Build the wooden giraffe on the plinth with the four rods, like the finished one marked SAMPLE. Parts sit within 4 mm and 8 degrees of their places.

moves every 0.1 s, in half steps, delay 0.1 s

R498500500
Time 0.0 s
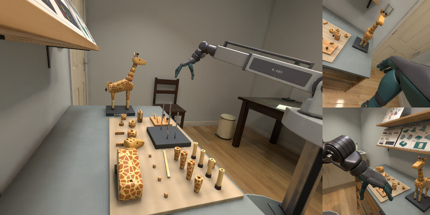C516 R543523540501600500400501507093t515490622i521603619m504605623r487605619l472601598e588478523

Rm500499500
Ri498500500m500485501r500493502l500498501
Ri496500500m500461494r500464501l501481507
Ri495500500m501443477r501442485l504457503
Rm502450466r503440464l509440482
Rm502471471r504463462l509453467
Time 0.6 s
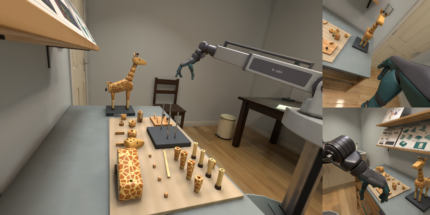C516 R543523540501600500400501507074t515490622i517603619m505555611r487557615l474570605e588478523

Rr503485473l507475471
Rm501497494r501498490l502495487
Rr500498494l502498494
R499498494t500504500i499497501
R499494490t500508500i499494502
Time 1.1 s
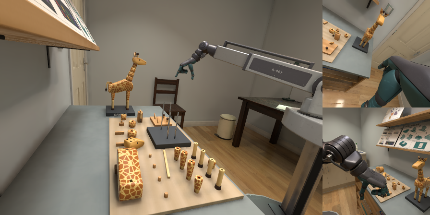C516 R543523540501600500400501507065t515490622i516603619m507537587r491532580l481533572e588478523

R500496475t500510500i500491503
R501504456500496500500t500511500i500490503r500500499
R503510431500492500500t500511500i500490502
R503514413498488499500t500511500i500490502
R502518401498484499500t500510500i500489501
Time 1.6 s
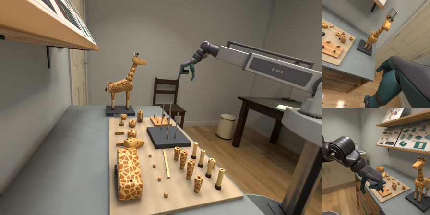C516 R544524528501600500400501503042t515506622i515589622m507537587r491531578l482532571e589478515

R503522396498480499500t500507500i500489501
R501522397498478499500t500505500i500489500
R498522395498478499500t500504500i500490500
R498524395498476499500t500505500
R499524397498476499500t500507500i500494500
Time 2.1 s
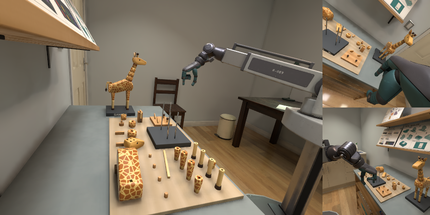C516 R545529499502600499401502484023t515516622i515572623m507537587r491531578l482532571e590483495

R497524398496476499500t500508500i500496500
R497524398496474499500t500508500
R497524398496472499500t500504499i500493499m500500499
R497526398498472500500t501516495i502481496m500499496r500499496l501500497
R495526398498472500500t500502500i500501500m499500500r500500499l501500500
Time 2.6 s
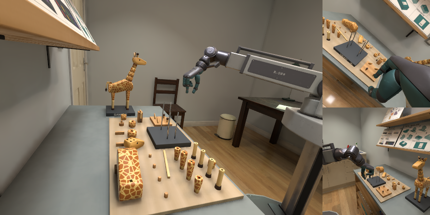C516 R544536471503600497408502461009t515526622i515564622m507536587r491531578l482532571e589489477

R493526399496474499500i499507501m500500501l500500501
R493526399496474499500
R493526399496474499500
R493526399496474499500
R493528399498474499500
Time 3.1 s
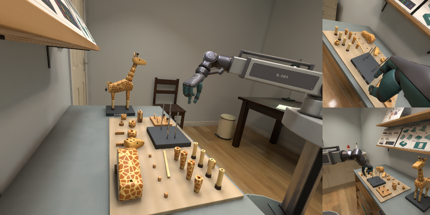C516 R543543443505600496420501440009t515528622i515567623m507536587r491531578l481532570e585495459

R491528399498476499500
R491528399496478499500
R489528398496478499500
R489528400496478499500
R489530400498480500500
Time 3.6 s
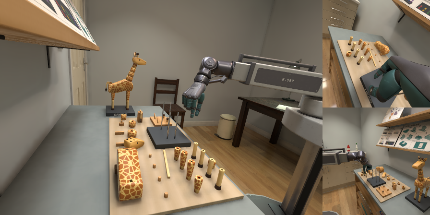C516 R541551416507600496436501423009t515528622i515567623m507536587r491531578l481532570e579501440

R489532400498484500500
R489532406498488500500
R489530414
R489524433498498500500
R493520454
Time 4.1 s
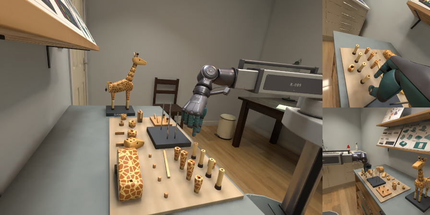C516 R539559390507600496445501417009t515528622i515567623m507536587r491531578l481532570e573508420

R494514477
R496506491
hold
hold
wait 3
R497500505
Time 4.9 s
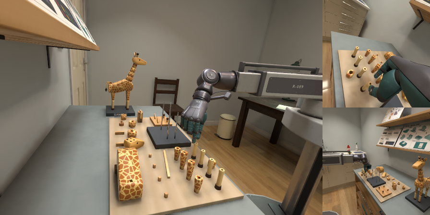C516 R538561385507600496445500416009t515528622i515567623m507536587r491531578l481532570e572511415

hold
hold
R500502502
R502512501500500498500
R503524503
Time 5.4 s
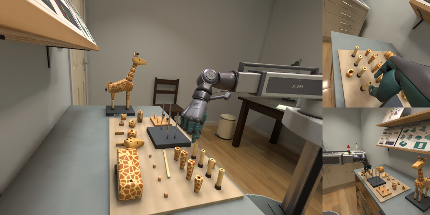C516 R538562385507600496445500416009t515528622i515567623m507536587r491531578l481532570e572511415

R502528501
R500524502
R500514502
hold
hold
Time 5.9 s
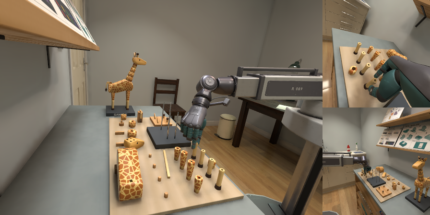C516 R539568386508600495445501416009t515528622i515567623m507536587r491531578l481532570e572516415

Rt500503500i500497500
Rt500506500i501494499
R498500500t500506500
Rt500505500
Ri500502501
Rt500502499i499503501
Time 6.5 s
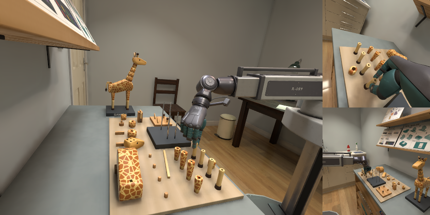C516 R539568385508600496445501416001t515533622i516562622m507536587r491531578l481532570e572516415

Rt500505498i500499500m500499496r500499496l502500497
Rt500507498i500495499m500498496l502499496
Rm500498496r500499496
Rm500498496r500499496l502499496
Rm500498496r500499496
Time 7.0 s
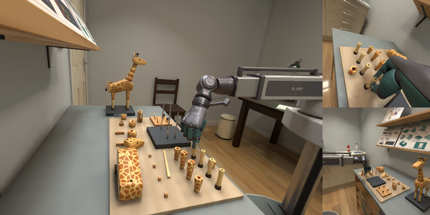C516 R539568385508600495445501416000t515537621i516563622m507535583r491530575l482531567e572516415

R499496502m500499496r500499496l501500497
R499478502t501505498m500499496r500499496
R497458503
R486442510498500500500
R474434519
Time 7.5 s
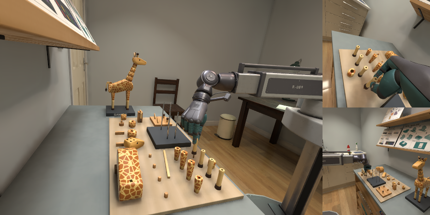C516 R538561386508600495445500416000t515537621i516564622m507533577r492529570l483530562e572512415

R458428529496500501500
R448424540497500503500i501495499m500500499r500500497l501501499
R444424549495500503500
R443428552
R445434553497500503500
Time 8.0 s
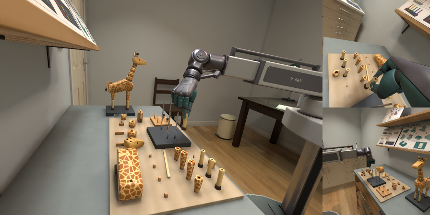C516 R526541395506600492445496417000t515537621i516564622m507533576r492529568l483531561e562497423

R451444550497500503500
R463462540
R472480530
R485492516
R496498507
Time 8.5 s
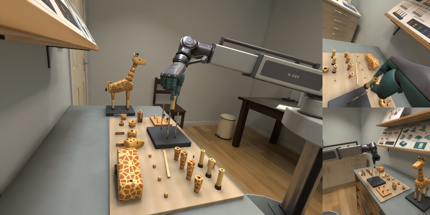C516 R516530406504599490445494417000t515537621i516564622m507533576r492529568l483531561e551486433

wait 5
R498500500
hold
hold
hold
R497502513
R493504522
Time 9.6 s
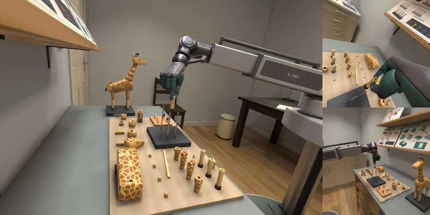C516 R515530406504599490445494417000t515537621i516564622m507533576r492529568l483531561e550486434

R494510518
R498514507
R499514502
R499512502
R500508502
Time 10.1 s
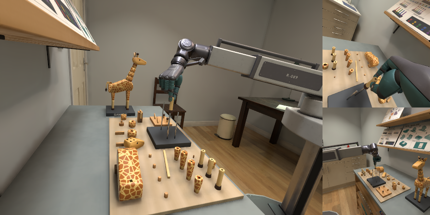C516 R515533409504599490445494417000t515537621i516564622m507533576r492529568l483531561e549489436

R500502502500502500500
hold
hold
R498518500
R498538500
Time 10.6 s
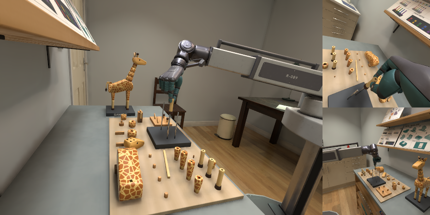C516 R515534409504599490444494417000t515537621i516564622m507533576r492529568l483531561e550489436

R500552500
R500560502
R499564502
R499564502
R500564502
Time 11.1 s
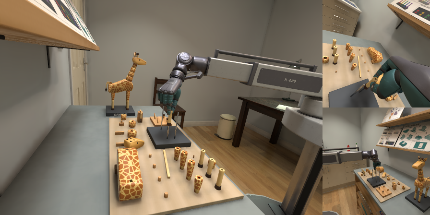C516 R515548409504599490444494417000t515537621i516564622m507533576r492529568l483531561e550501436

R500560502
R498544500
R498530500t501503499i500497499
R500516502t500501500i500499500r500500499
Rt500499500i500501500r500500501l500500501
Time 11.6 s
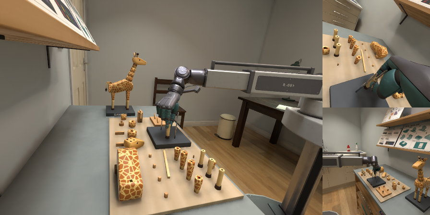C516 R515562409504599490444494417000t515537621i516564622m507533576r492529568l483531561e550513436

Rr499500500l499500500
Rt500499500r500500499l500500499
Rt500499500i500501500r500500499l501500500
Rt500498500l501500500
hold
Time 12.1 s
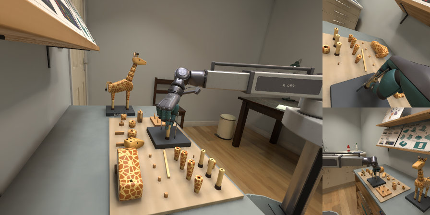C516 R515562409504599490444494417000t515535621i516565623m507533576r492529568l482531560e550513436

Rt500496500i500502500m500501503r500501503l500500503
Rt500494500i500503500m500502505r500502505l500500505
Rm500502506r499502505l500500504
Ri500501500m500502507r499501503
Ri500499500m500502506r500501503l500501502
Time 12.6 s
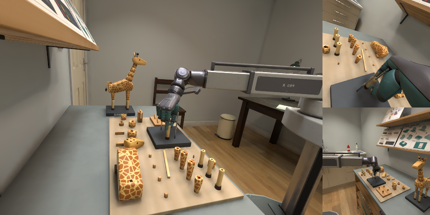C516 R515562409504599490444494417008t515529621i516568623m507535582r491531573l482531565e550513436

Ri499499500l500501502
Rr500500502l500501502
Rr500500503l500501505
hold
R498496500r500500501
R498476500
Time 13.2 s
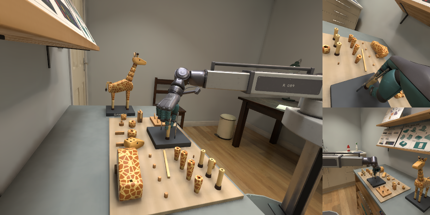C516 R515562409504599490444494417009t515528621i515568623m507536586r492531578l482532570e550513436

R500452500
R503430495
R507416488
R515424478500502500500
R525446467501504498500
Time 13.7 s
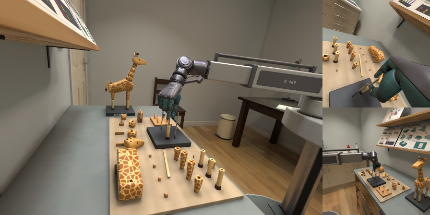C516 R516548407504599491444494417009t515528621i515568623m507536586r492531578l482532570e551501435

R535472458501506498500
R545494451501508498500
R561518446501508498500
R572538441501510498500
R566554436501510498500
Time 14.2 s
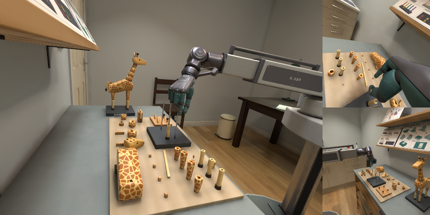C516 R525541397505600492440497420009t515528621i515568623m507536586r492531578l482532570e563496424

R555564432501510498500
R540564436501510496500
R529558443501508498500
R518544458501504498500
R512530472
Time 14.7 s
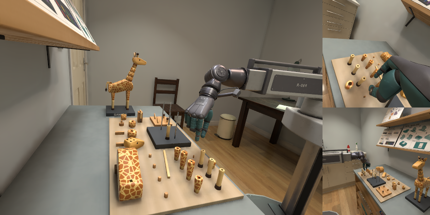C516 R540557380507600493433500426009t515528621i515568623m507536586r492531578l482532570e578508408

R503514487500502500500
hold
R499500502
hold
R500502502
R500512502
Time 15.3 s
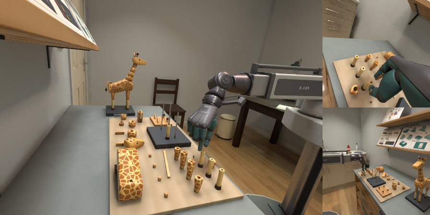C516 R542562374507600494431501427009t515528621i515568623m507536586r492531578l482532570e579511404

R500522500
R500524500
R500520500
hold
hold
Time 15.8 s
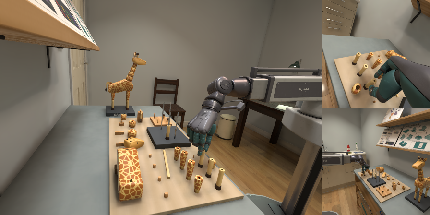C516 R542567374507600494431501427009t515528621i515568623m507536586r492531578l482532570e580515404

hold
R500500502t500502501i501496500
Rt500504500i501494499
Rt500504500
Rt500505500
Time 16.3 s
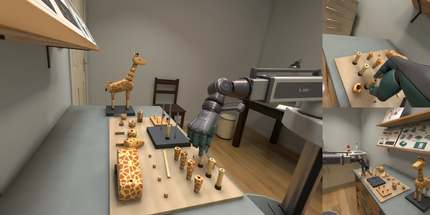C516 R542568374507600494431501427004t515531622i516563622m507536586r492531578l482532570e580516404

Ri500502500
Rt500504500
Rt500502499r500500499
Rt500504498i500499500m500498496r500499496l501499497
Rl501499496
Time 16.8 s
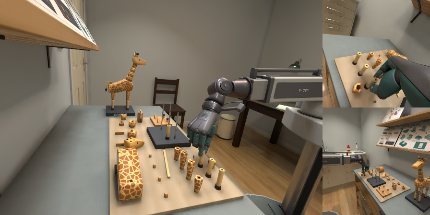C516 R542567374507600494431501427000t515535622i516565622m507536586r492531578l482532570e580516404

Ri500498500m500498496r500499496
Ri500497500m500498496r500499496l501499496
Rm500498496r500499496l501500496
Ri500496499m500499496r500499496l501500497
R499488502t500504499i500495499m500500497r500499496l501500498
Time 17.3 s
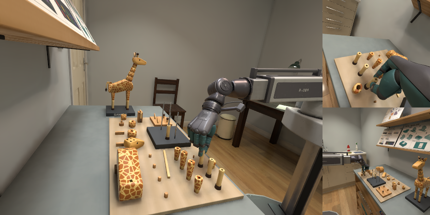C516 R542567374507600494431501427000t515536621i515564622m507533580r492530572l483531563e580516404

R497468503m500500497r500500496
R494448508500508500500t500505499
R486436518500518502500m500500498
R478428528499526502500r500500498
R470426536499532502500i501495499
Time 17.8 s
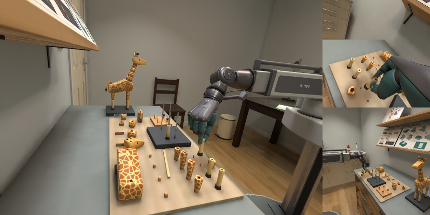C516 R540556376506600494425500434000t515536621i516564622m507533576r492530569l483531561e580508405

R465432542500536502500
R466440544500536502500
R466446546500536502500
R466450546500538502500
R467456548500538502500
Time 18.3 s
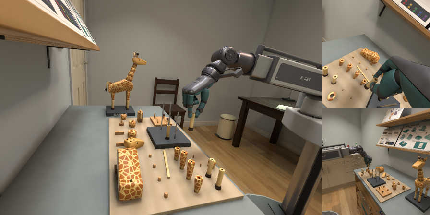C516 R532538387502600492408499462000t515536621i516563622m507533576r492529569l483531561e580494408

R465460548500536502500
R463464551501536504500
R464468552501536504500
R462470555500536502500
R461474557500536502500
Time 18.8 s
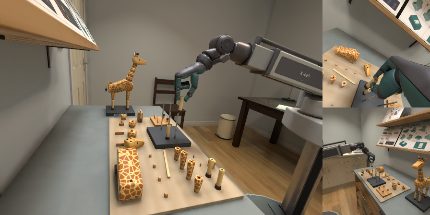C516 R522528400497600493400496495000t515536621i516563622m507533576r492529569l483531561e577485411

R460480562500536502500
R457486568501538504500
R456494573501536504500
R456502573500532502500
R464510563500526502500
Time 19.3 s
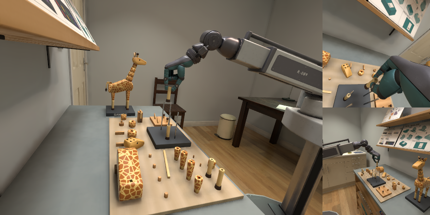C516 R512524416493600494404494526000t515536621i516563622m507533576r492529569l483531561e568481417

R475514550500518502500
R485512531500510502500
hold
hold
hold
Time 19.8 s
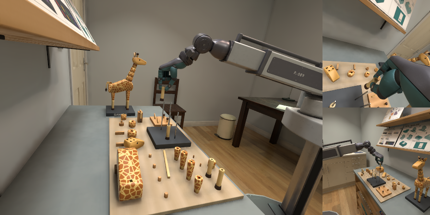C516 R506526427491599495409493540000t515536621i516563622m507533576r492529569l483531561e563483422

R507502511497500497500
R513504519497500495500
R510508516497500497500
R504512507
R499514504500500498500t501504499
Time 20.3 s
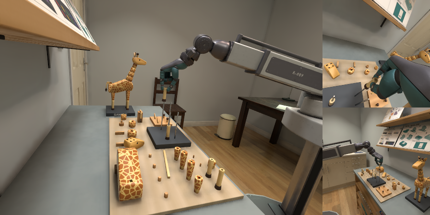C516 R509527429493600493408496540000t515536621i516563622m507533576r492529569l483531561e564484425

R499514502
hold
hold
hold
R498522500
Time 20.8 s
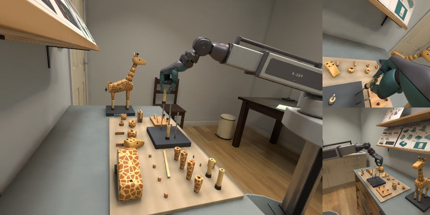C516 R509530429494600493408497540000t516536622i516563622m507533576r492529569l483531561e564485425

R498544500
R500558502
R500566502
R499570502
R498572500
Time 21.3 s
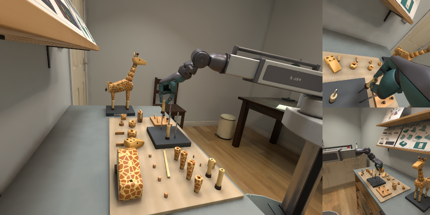C516 R509543429494600493408497540000t516536622i516563622m507533575r492529569l483531561e564495425

R500570500
R500566502
R500552502
R502548500t500503499i500497500r499500503l501500500
R501542498t500502499i500501500r499501505
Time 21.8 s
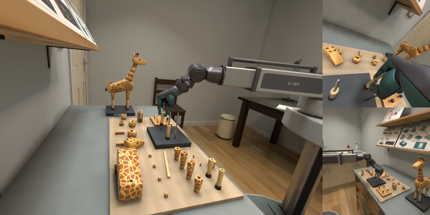C516 R508556430495600493408498539000t516535622i516562622m507533575r494528557l483530561e563507425

Rt500501499i500502500r499502507l500500499
Ri500502500
R501502498t499500500i500502500
Rt500499500
Ri500502500r500501502
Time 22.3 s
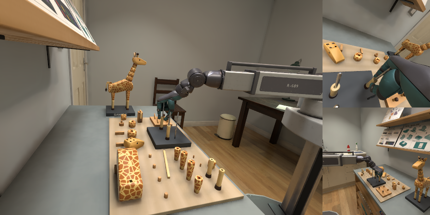C516 R509561430495600493408498540000t515534622i516564623m507533575r493528560l482530561e563511425

Rt500499500i500501500
Ri500499500r500501503
Rr500502503
Ri500498500r500502503
Ri500497500r500502503
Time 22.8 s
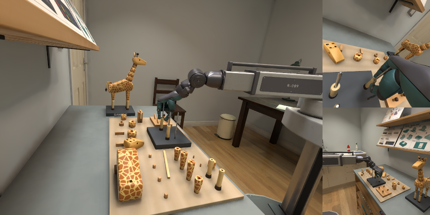C516 R509561430494600493408497540000t515533622i516564623m507533575r493529563l482530561e564512425

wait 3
Rr500500499
hold
hold
Rr500500498
Ri500498499
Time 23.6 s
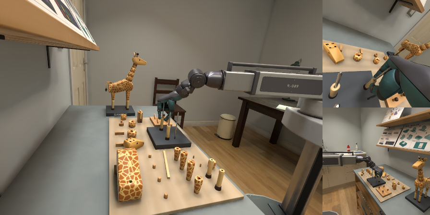C516 R509561429493600493408497540000t515533622i516563622m507533575r493530565l482530560e564512425

hold
Rr500500498
hold
Rr500500498
Ri500499500
Rt500499500i500500501r500500499
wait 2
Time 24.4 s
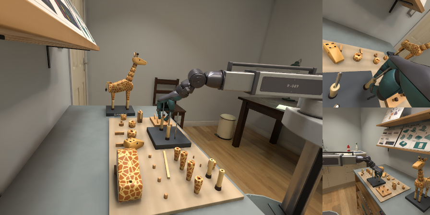C516 R509561429494600493408497540000t515533622i516562622m507533575r493530564l482530560e564512425

hold
Ri500501500
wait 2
Rt500498500i500501500m500501503r500500503l500501502
Rt500495500i500503500m500502507r499500503
Rt500495500i499504500m500502508r499499507l500501508
Rm499502507r499500505
Ri500503500l501501505
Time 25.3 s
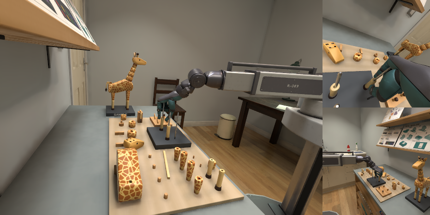C516 R509561429494600493408497540006t515529622i516565623m507534580r492530567l482531562e564512425

Ri500502500m500501503r499501503l501501503
Rr500501503
Rr500501503l501501502
Rr500501503l501501502
hold
Rr499500502
Rr499500502
R500490502
